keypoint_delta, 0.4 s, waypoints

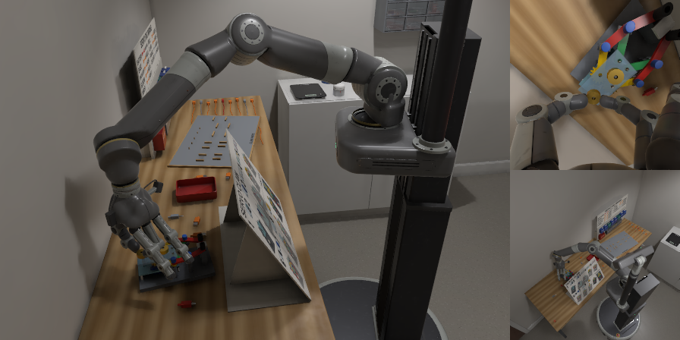R -297 672 791, 2 100 -2, 83 -3 -55, 18, tips 0 -24 158, 30 125 157, 0 17 160, -30 124 157. Base. Camera 1611, -2 50 87, 100 4 0

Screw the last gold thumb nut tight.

R500500501519500498473500498t500504499i500489508m500494498r500491508 B500500500
